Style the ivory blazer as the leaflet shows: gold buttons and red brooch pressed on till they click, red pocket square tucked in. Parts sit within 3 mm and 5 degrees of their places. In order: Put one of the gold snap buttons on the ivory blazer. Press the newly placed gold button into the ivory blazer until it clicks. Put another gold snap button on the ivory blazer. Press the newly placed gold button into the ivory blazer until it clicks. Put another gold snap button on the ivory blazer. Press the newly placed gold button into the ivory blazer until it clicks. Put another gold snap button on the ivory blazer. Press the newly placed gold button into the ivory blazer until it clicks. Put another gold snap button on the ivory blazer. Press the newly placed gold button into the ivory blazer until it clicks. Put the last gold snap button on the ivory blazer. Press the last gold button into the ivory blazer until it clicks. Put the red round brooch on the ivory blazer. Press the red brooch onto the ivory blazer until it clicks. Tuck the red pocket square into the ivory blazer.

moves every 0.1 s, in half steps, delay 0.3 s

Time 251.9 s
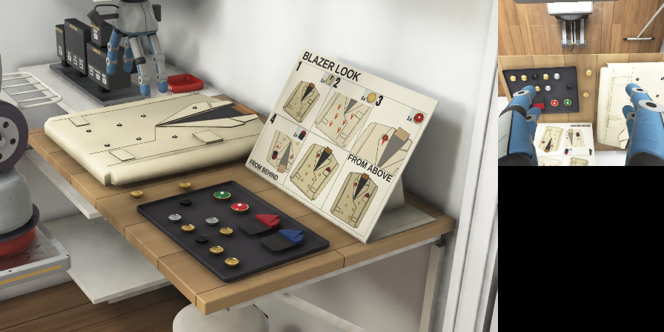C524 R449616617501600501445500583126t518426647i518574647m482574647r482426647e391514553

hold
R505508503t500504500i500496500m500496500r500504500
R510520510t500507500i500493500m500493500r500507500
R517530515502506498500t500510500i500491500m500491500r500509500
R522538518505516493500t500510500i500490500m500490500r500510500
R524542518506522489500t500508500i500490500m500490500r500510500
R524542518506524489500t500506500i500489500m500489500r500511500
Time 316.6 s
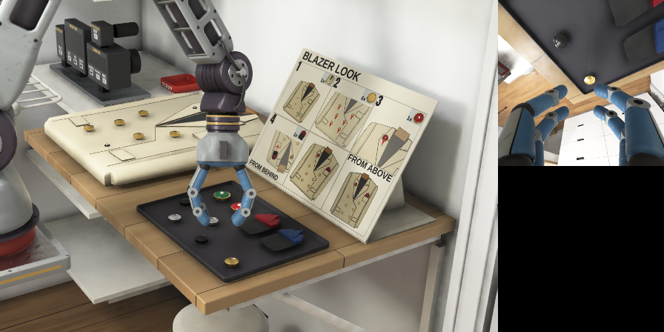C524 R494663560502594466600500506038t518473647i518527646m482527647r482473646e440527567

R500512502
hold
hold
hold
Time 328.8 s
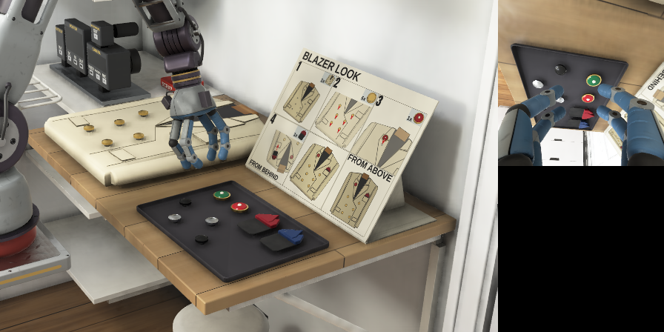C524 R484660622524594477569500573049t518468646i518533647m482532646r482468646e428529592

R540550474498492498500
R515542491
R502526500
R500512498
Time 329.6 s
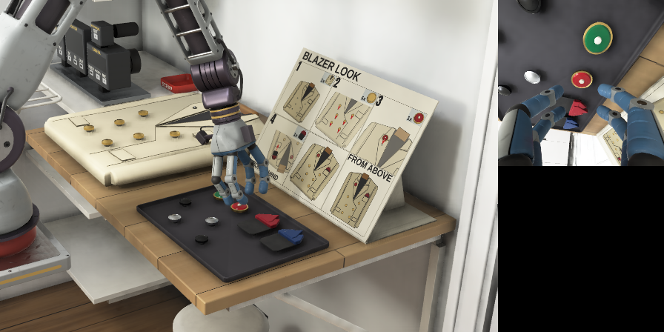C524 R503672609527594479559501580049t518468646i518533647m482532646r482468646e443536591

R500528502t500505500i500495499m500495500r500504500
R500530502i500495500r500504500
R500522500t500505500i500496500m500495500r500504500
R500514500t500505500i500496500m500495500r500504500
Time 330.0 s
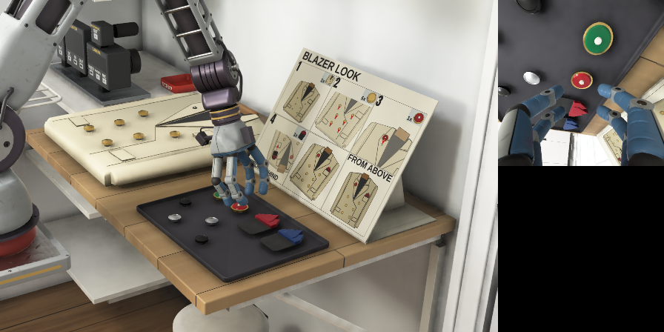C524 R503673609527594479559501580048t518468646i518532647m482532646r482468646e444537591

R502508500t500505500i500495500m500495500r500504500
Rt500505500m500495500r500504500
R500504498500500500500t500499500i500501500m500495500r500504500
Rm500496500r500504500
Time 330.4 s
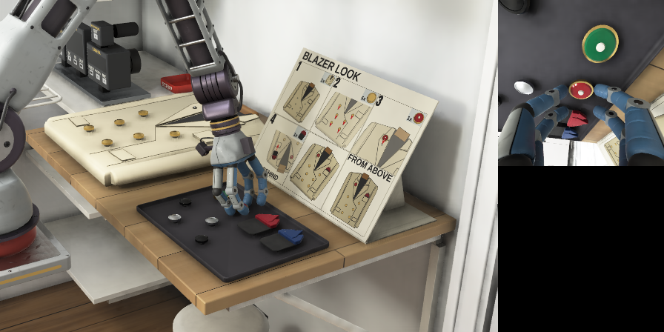C524 R504679610527594479559501580036t518475646i518527646m482526646r482473646e447539594

Rm500496500r500504500
Rm500496500r500504500
Ri500502501m500496500r500504500
Rm500495500r500504500
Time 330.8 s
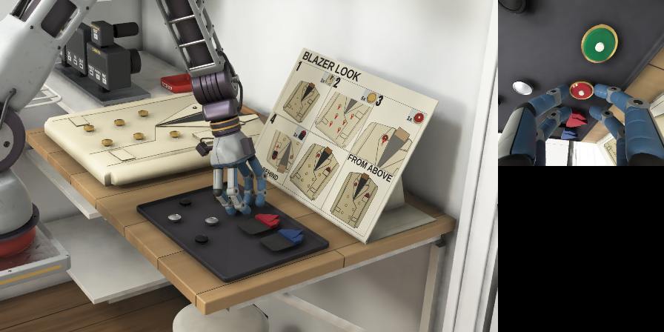C524 R504679610528594480559500580034t518476647i518526646m482520646r482478646e447539593

Rm500495500r500504500
Rm500495500r500504500
Rm500495500r500504500
Rm500495500r500504500
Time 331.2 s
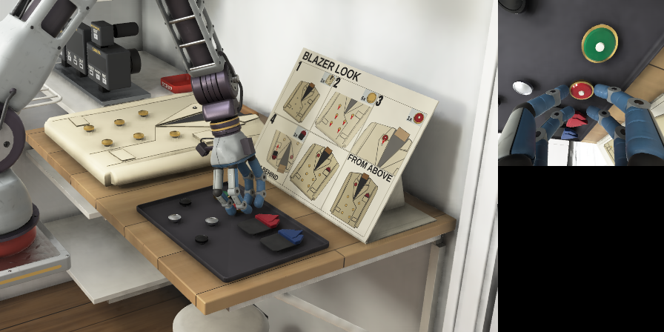C524 R504679610528594480559500580035t518476646i518526646m482515646r482482646e447539593

R500504500m500495500r500504500
Rm500495500r500504500
Rr500504500
Rr500504500
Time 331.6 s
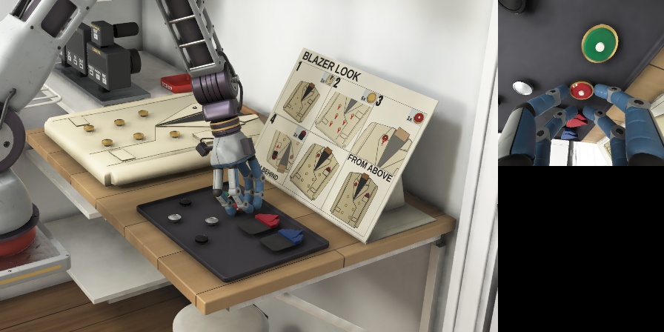C524 R504679610528594480559500580035t518476646i518526646m482509647r482487646e447539593

Rr500504500
Rr500505500
Rt500505499i500494499m500492496r500507497
Rt500510497i500486497m500484492r500513493
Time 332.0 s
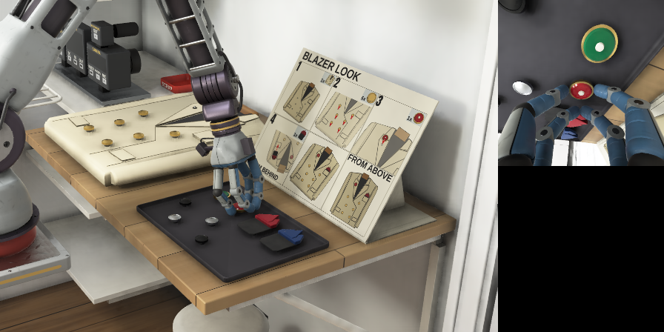C524 R504679610528594480559500580035t518476646i518526646m482506647r482492647e447539594

Rt500514495i500481494m500479488r500518489
R500500498t500512496i500481494m500480489
R498488498t500512496i500480494m500480489r500518490
R498470500t500510498i500483496m500483492r500516493
R499444506500494500500t500506499i500490498m500489495r500510496
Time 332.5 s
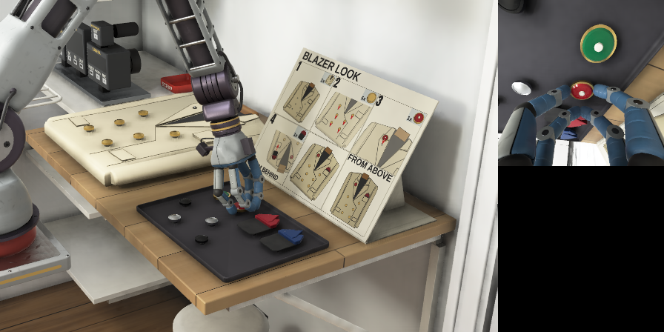C524 R504679610528594480559500580031t518479646i518525645m482504646r482493646e447539594

R499426515500488500500t500505499i500493499m500491496r500508497
R490430545500486500500
R484448574500484500500
R480470594500484500500i500492498
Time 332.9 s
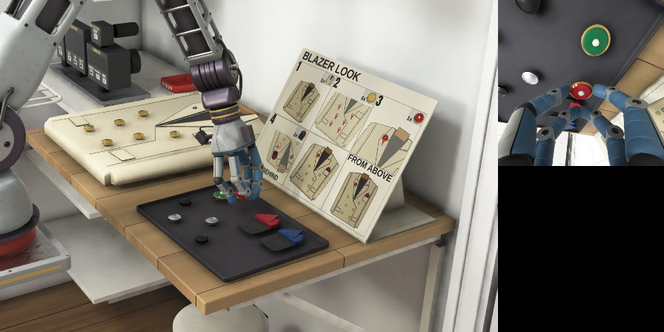C524 R504670610528594480557500582031t518477647i518524646m482504646r482493646e443536591

R479486600500484500500
R478496604500484500500
R477498602500484502500
R478500604500484502500
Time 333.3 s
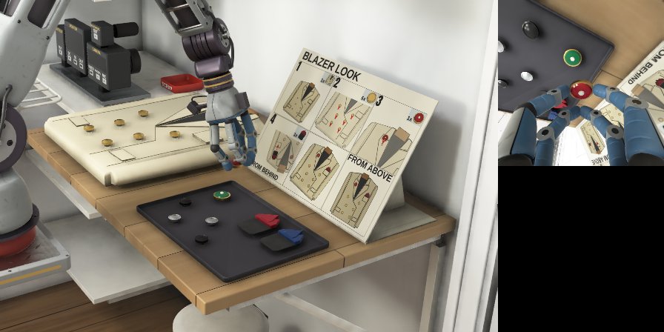C524 R500660627531594484547500588032t518477647i518525646m482504646r482493646e435532592

R478502604500484500500t500506498i500491498m500490496r500510496
R477500602502484500500t500505498i500492498r500509496
R477500602502484500500
R477500602500484500500
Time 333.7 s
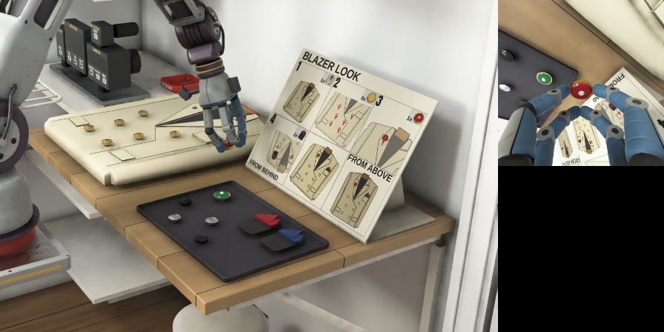C524 R495660650532594487536501593032t518477647i518525646m482504646r482493646e432536603

R478502604500484500500
R477500602502484500500
R477500602502484500500
R477500602502484500500
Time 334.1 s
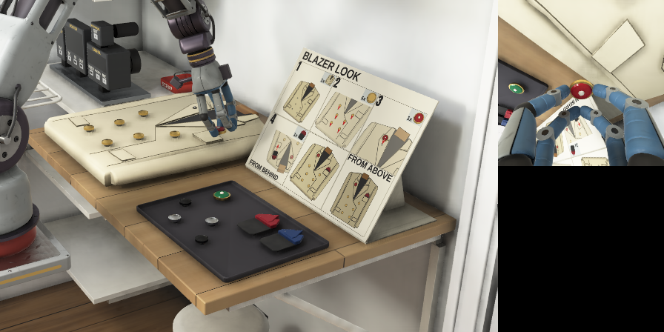C524 R490660673533594491525501597032t518477646i518525646m482504647r482493646e430542614

R478502604502484500500
R477500602502484500500
R475500603500484500500
R476500605500484500500t500506498i500491497m500489495r500510495
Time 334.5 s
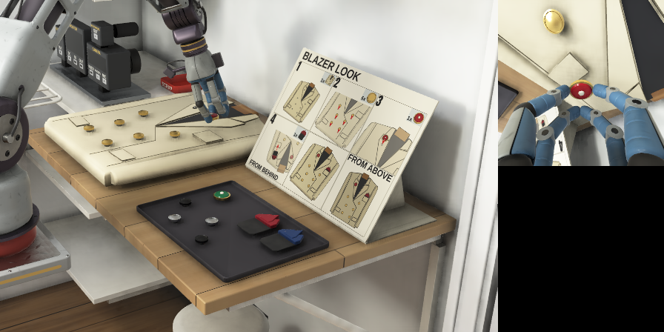C524 R485660695534594495513500599032t518477646i518525646m482504647r482493646e428551625

R478502604502484500500
R479502600502484500500
R478504596500486500500t500508498i500489497m500488494r500512495
R484508574t500506499i500491498m500490495r500510496
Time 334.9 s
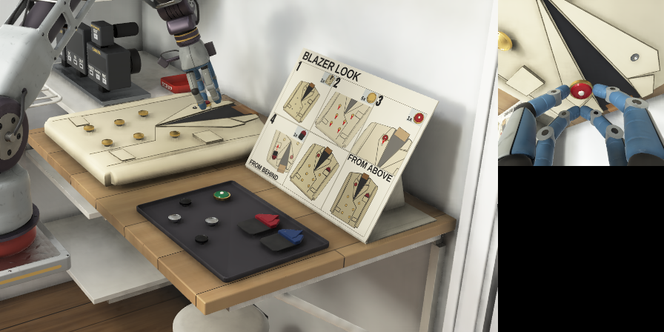C524 R480659718534594499501500600031t518477646i518525646m482504647r482493646e426564636

R489510547502498500500t500508498i500489497m500488494r500512495
R496506523t500506498i500491498m500490495r500510496
R498502511t500505498i500492498m500491496r500509496
hold
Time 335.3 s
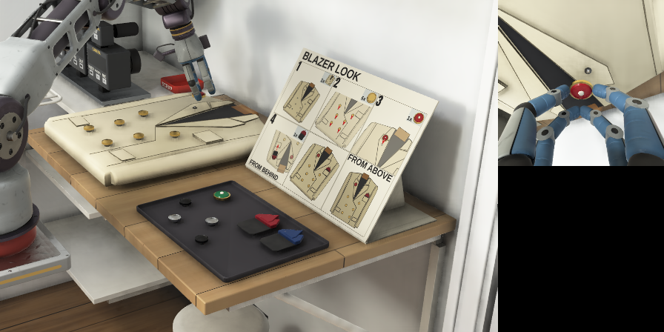C524 R476661736534594502494501600031t518477647i518524646m482504646r482492646e424582647

hold
hold
R494520499
R487538498
R489536498
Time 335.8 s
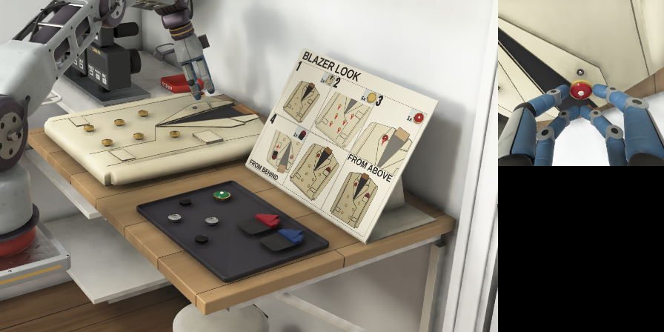C524 R476661738534594502494500600032t518477646i518525646m482504647r482492646e424586649

R496518499
R498508500
R500506500
hold
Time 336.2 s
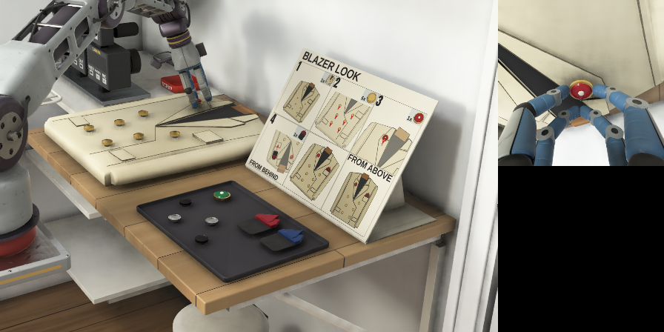C524 R474667738534594502494500600032t518477646i518525646m482504647r482492646e423587649

hold
Rt500504499i500494499m500493497r500507497
Rt500501500i500498500m500498499r500502499
Rt500499500i500501500m500501500r500499500
hold
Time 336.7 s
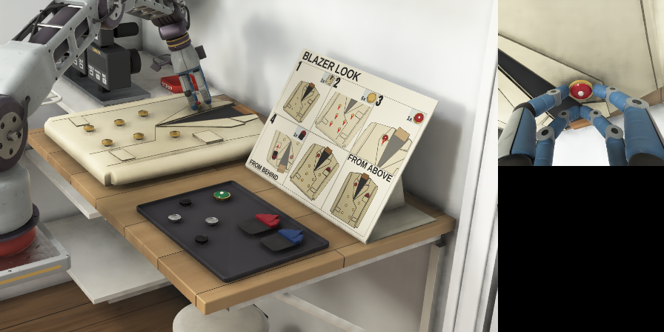C524 R474668738534594503494500600033t518476646i518525646m482505647r482492647e423587649

Rt500499500i500501500m500501500r500499500
Rt500499500i500501500
Rt500497500i500503500m500503500r500497500
Rt500493500i500507500m500508500r500492500
Rt500491500i500510500m500515500r500485500
Rt500494500i500507500m500516500r500484500
Rt500498500i500503500m500515500r500487500
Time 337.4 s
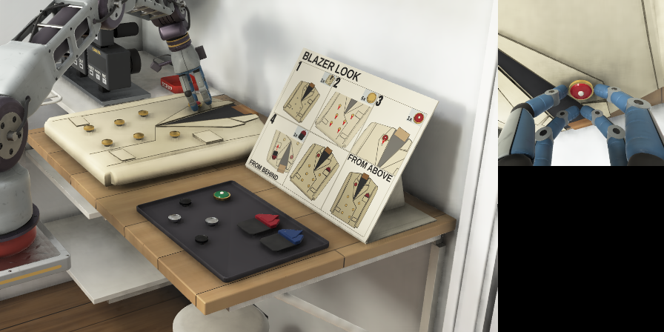C524 R474668738534594502494500600039t518473646i518528646m482507647r482489647e423588649

Rm500511500
Rt500502501i500499501
Rt500503500i500498501
Rt500503500i500497500
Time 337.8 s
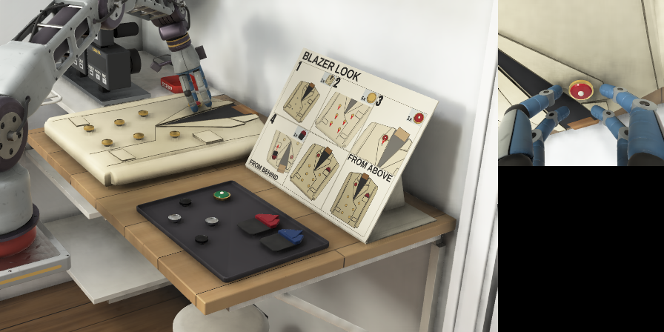C524 R474668738534594502494500600053t518466646i518535646m482525647r482472647e423588649

Ri500497500
hold
R500498500t500501500i500498500
R500486500i500498500
R500474498i500498500
R501476484
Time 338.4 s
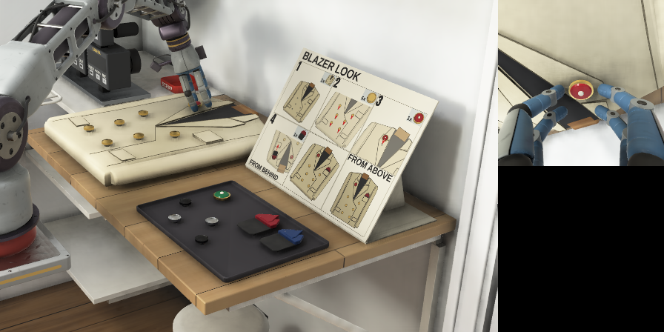C524 R474668738534594503494500600047t518469647i518532647m482529647r482470647e423588649

R504486469
R505494464
R504504471
R503514485
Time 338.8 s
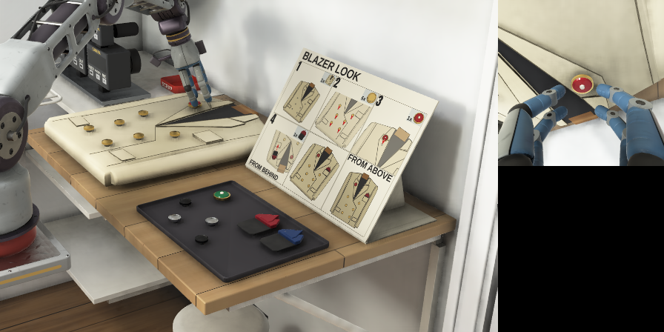C524 R474664737534594503494500600044t518470647i518530647m482529647r482470647e423584648

R503522495
R504526499
R504530497
R504530497
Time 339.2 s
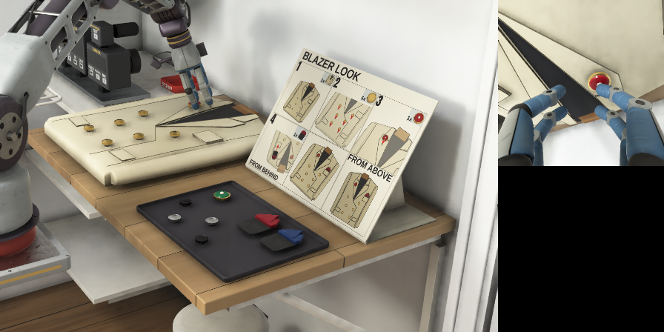C524 R475664731534594503493499600044t518470647i518530646m482529647r482470647e424576645

hold
Ri500503504
Ri500504505
R503522493t500498500i500507505m500502500r500498500
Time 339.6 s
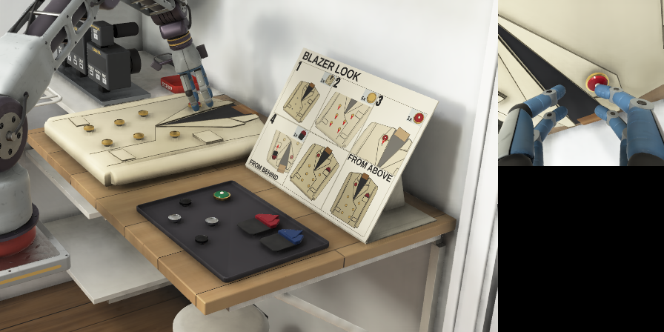C524 R475665732534594505493497600041t518470647i518528644m482529647r482470647e424577645

R505510493t500495500i500512505m500506500r500495500
R506496489t500492500i500517505m500509500r500492500
R515482462496496499500t500492500i500520504m500508500r500492500
R526472434496490499500i500517501
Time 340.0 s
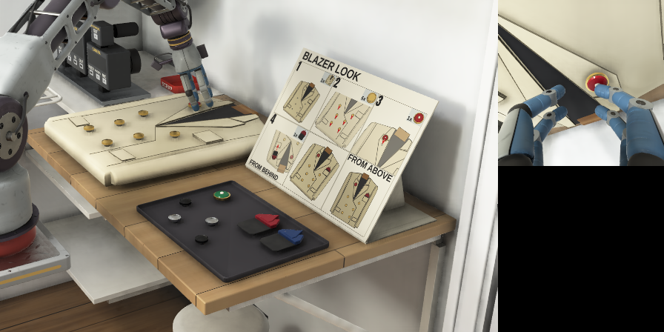C524 R475665731533594505493497600043t518469647i518528645m482530647r482469647e424576644

R529474411498488500500i500504499
R532488402498488502500i500495498
R533494396498488502500i500493498
R533500398498488502500i500495499
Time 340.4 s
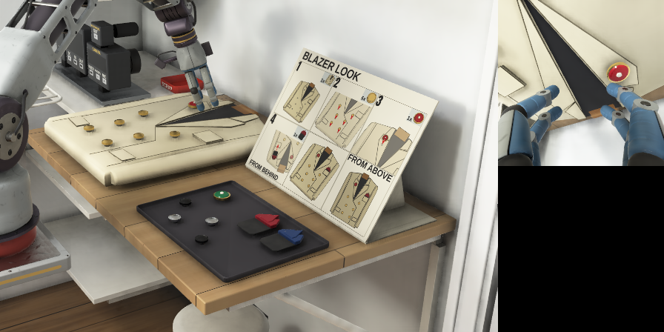C524 R479661721533594505488499599071t518461647i518548649m482539647r482461647e425568639

R533500398498490502500i500497499
R533500396499490504500
R533498396499488504500
R535500397498488502500
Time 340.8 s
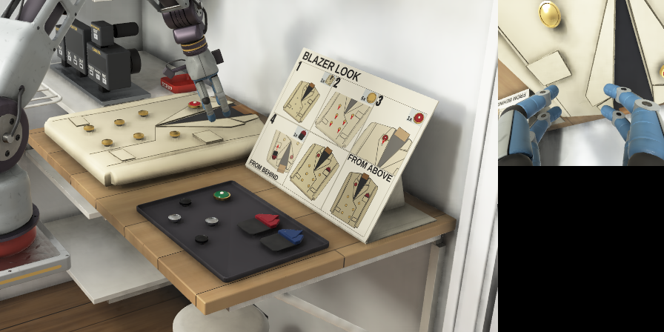C524 R486660699531595507479499598065t518460647i518541647m482539647r482461647e428552626

R535500397498488502500
R533500398498488502500
R533500398498488502500
R533500398498488502500
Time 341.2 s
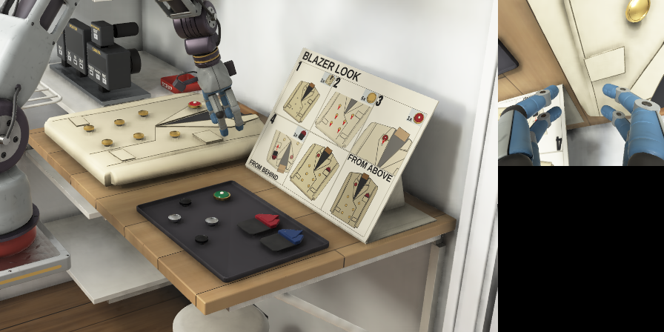C524 R493660676529595509471499596063t518460647i518539647m482539647r482461647e432542612

R533500398498488502500
R533500398498488502500
R533500398498488502500
R533500398498488502500
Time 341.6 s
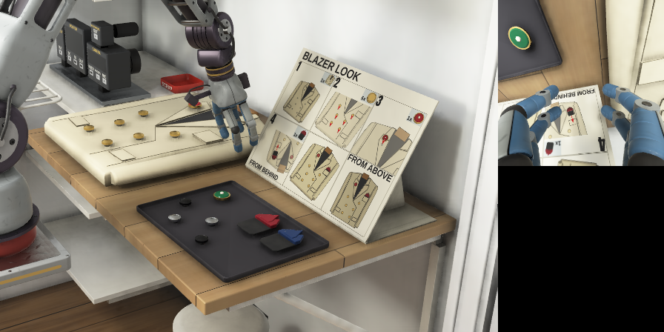C524 R500660654526596512462499592063t518460647i518539647m482539647r482461647e435536600

R533500398498488502500
R533500400498488502500
R531504400498488502500
R531508400498488502500
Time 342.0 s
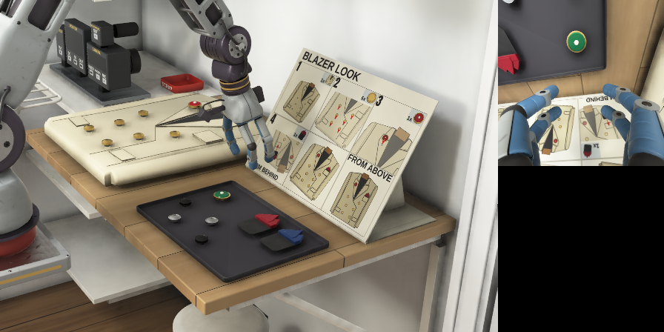C524 R507660631524596513453499589063t518460647i518539647m482539647r482461647e439532588

R530524402496488503500
R528538413496490501500
R518544446498494500500
R508540476
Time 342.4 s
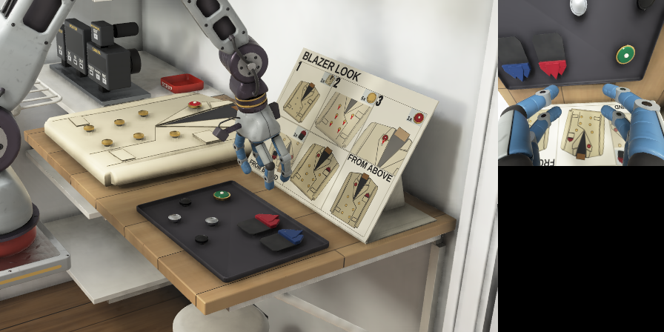C524 R514662609521597514446499584063t518460647i518539647m482539647r482461647e443531577

R503526493
R501512496
hold
hold
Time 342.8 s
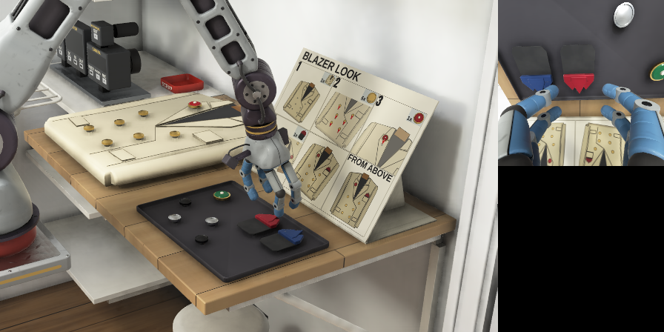C524 R517671599519597514442500582063t518460647i518539647m482539647r482461647e450534572

hold
R500518500t500504500i500497500m500496500r500504500
R502536500t500505500i500495500m500495500r500505500
R500534500500498500500t500505500i500495500m500495500r500505500
R500518500t500505500i500495500m500495500r500505500
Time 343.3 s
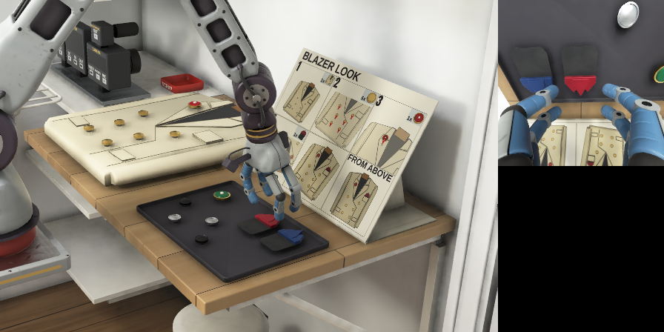C524 R517671599520597514443500582063t518460647i518539647m482539647r482461647e451535573

Rt500505500i500495500m500495500r500505500
Rt500502500i500495500m500494500r500505500
Rt500499500i500501500m500494500r500506500
R500502500i500501500m500494500r500506500
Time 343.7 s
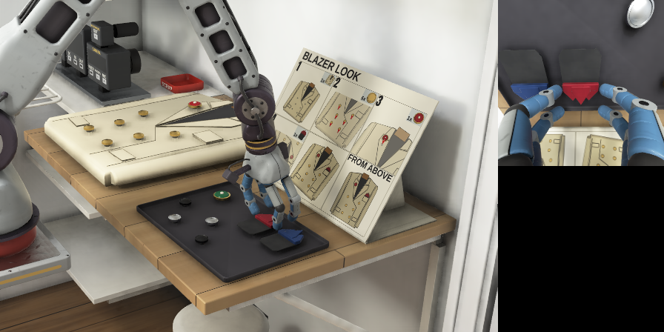C524 R518677599520597514442500581053t518466647i518535647m482534647r482466647e455538574

Rm500494500r500506500
Rt500501500m500494500r500506500
Rm500494500r500506500
Rm500494500r500506500
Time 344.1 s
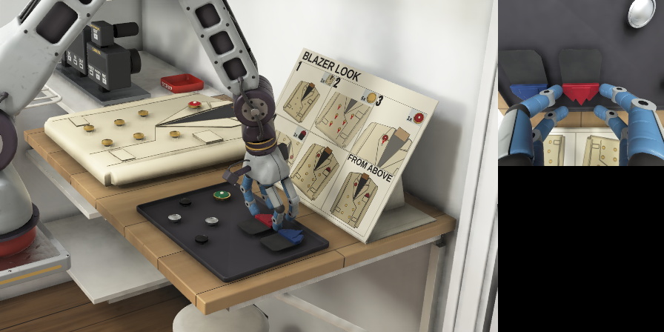C524 R518678599520597514442500581053t518466647i518535647m482527647r482473647e455538574

Rm500494500r500506500
Rm500494500r500506500
Rm500494500r500506500
Rm500494500r500506500
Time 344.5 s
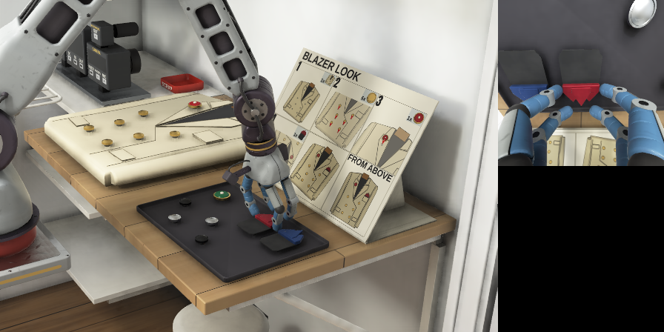C524 R518678599520597514442500581053t518466647i518535647m482520647r482480647e455538574

Rm500494500r500506500
Rm500494500r500506500
Rm500494500r500506500
Ri500499500m500497499r500504499
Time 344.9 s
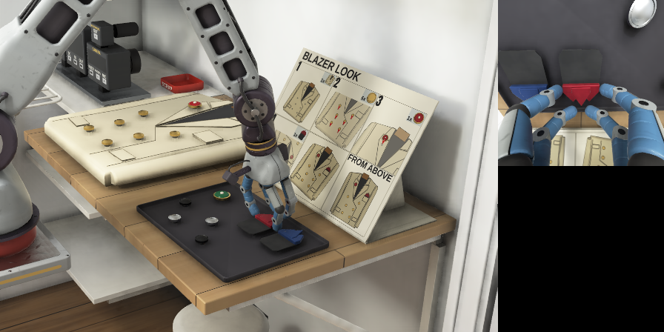C524 R518678599520597514442500581053t518466647i518535647m482513647r482487647e455538574

Rt500507499i500491499m500492496r500507496
Rt500512497i500483496m500486492r500514492
Rt500515496i500478495m500481490r500518490
hold
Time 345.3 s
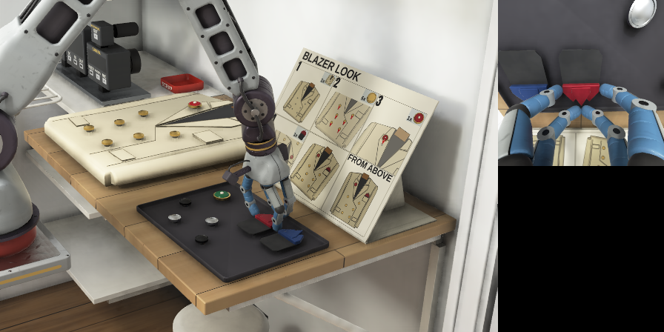C524 R518678599520597514442500581051t518467647i518534647m482506647r482493646e455538574

Rt500515497i500478495r500518491
Rt500515496
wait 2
R500484500
R500466500
R495442505
R491426516
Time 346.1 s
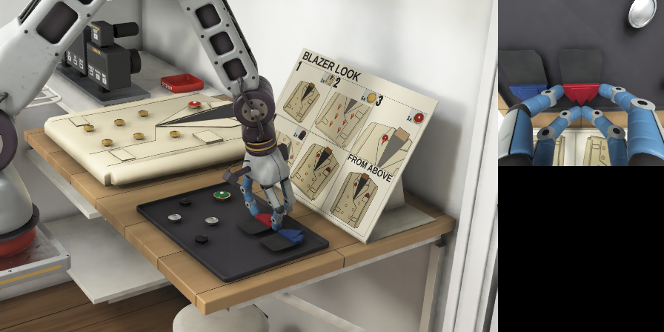C524 R518677599520597514442500581048t518469646i518533646m482505646r482494645e455538574

R474432542500502500500
R461454569
R454474587
R457488592
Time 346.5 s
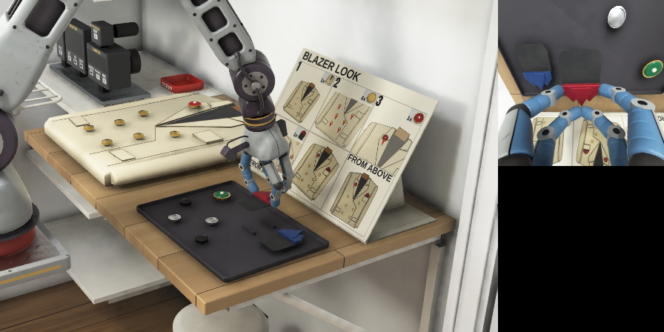C524 R516664601520597514442500582048t518469646i518533646m482505646r482494645e447532572

R460498598
R465500601498500502500
R471500601
R477500602500502500500
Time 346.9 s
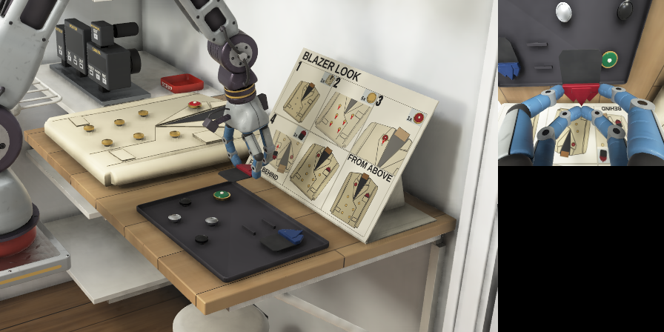C524 R506659620520597514443500582048t518469646i518533646m482505646r482494645e439529579

R482502603
R484500605
R490500604
R494500605
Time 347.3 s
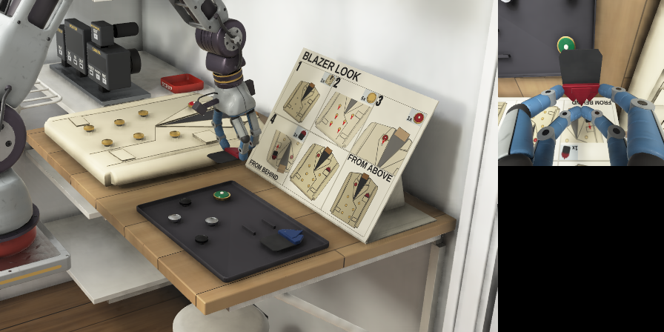C524 R500659643520597513444501583048t518469646i518533646m482505646r482494645e437532590

R498502604
R500500606
R504502605500502500500
R506508605
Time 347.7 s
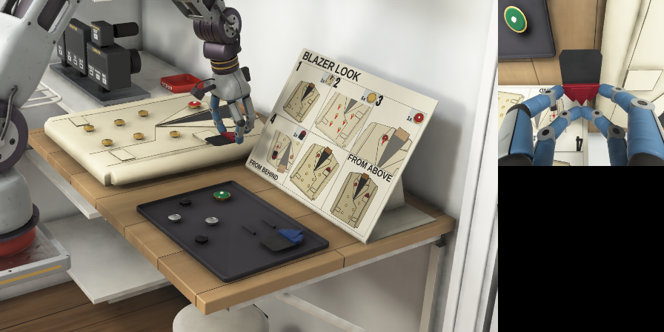C524 R498659666519597513444500583048t518469646i518533646m482505646r482494645e437538602

R510516602
R512524593
R509530566
R505530534
